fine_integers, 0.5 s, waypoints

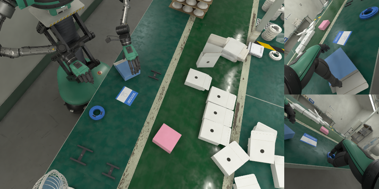R 478 -180 106, 43 0 -91, 90 0 43, 0, tips 15 36 124, 16 58 126, 6 44 74, -10 40 66, -21 39 59. L 528 72 65, 5 -4 -100, -94 34 -6, 96, tips 16 23 117, 21 -116 118, 4 -117 120, -13 -117 116, -28 -113 96. Base. Camera 1069 -484 1039, -30 41 -86, 74 67 6
47827,-17995,10599,19756,19814,4429,0,1492,3591,12443,1616,5781,12578,636,4358,7414,-999,4002,6594,-2133,3918,5922,52827,7222,6547,-17976,25529,-1020,9600,1551,2322,11718,2086,-11639,11777,356,-11727,11961,-1281,-11705,11567,-2799,-11341,9566,0,0,0

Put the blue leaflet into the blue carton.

47917,-17998,10583,19749,19810,4410,1,1514,3651,12457,1636,5691,12489,632,4347,7474,-1009,3998,6659,-2104,3919,5924,52428,7492,6677,-5195,30987,-938,9600,1559,2305,11728,2090,-11677,11716,353,-11729,11956,-1282,-11721,11561,-2809,-11375,9538,-17,38,1
